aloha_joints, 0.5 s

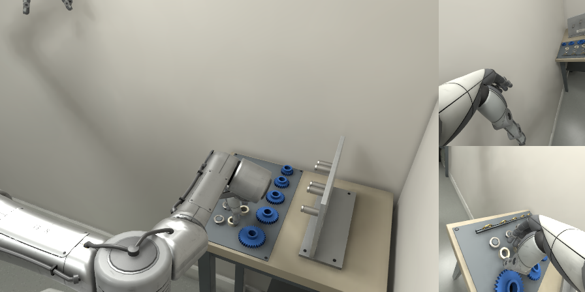R joints 64 70 -67 100 106 -49 -32, 655 -278 41, 0 0 -100, 39 92 0, 35, tips 15 26 134, 25 77 136, 7 77 135, -11 43 71. L joints 34 99 29 128 110 -105 52, 396 404 451, 0 0 -100, -100 0 0, 104, tips 9 10 133, 25 -112 135, 6 -113 135, -11 -113 131. Torso joints 681. Base. Camera 280 -862 758, 40 71 -58, 87 -49 0
[0.586, 1.729, 0.506, 2.228, 1.918, -1.840, 0.899, 1.00, 0.009, 0.010, 0.133, 0.025, -0.112, 0.135, 0.006, -0.113, 0.135, -0.011, -0.113, 0.131, 1.114, 1.217, -1.173, 1.745, 1.848, -0.854, -0.553, 0.34, 0.015, 0.026, 0.134, 0.025, 0.077, 0.136, 0.007, 0.077, 0.135, -0.011, 0.043, 0.071, 0.681, 0.000, 0.000, 0.000]

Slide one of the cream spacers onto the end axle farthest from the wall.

[0.586, 1.730, 0.505, 2.228, 1.918, -1.839, 0.899, 1.00, 0.009, 0.010, 0.133, 0.025, -0.112, 0.135, 0.006, -0.113, 0.135, -0.011, -0.113, 0.131, 1.093, 1.198, -1.187, 1.735, 1.816, -0.832, -0.543, 0.23, 0.015, 0.031, 0.134, 0.025, 0.069, 0.135, 0.007, 0.071, 0.135, -0.011, 0.043, 0.071, 0.681, 0.000, 0.000, 0.000]
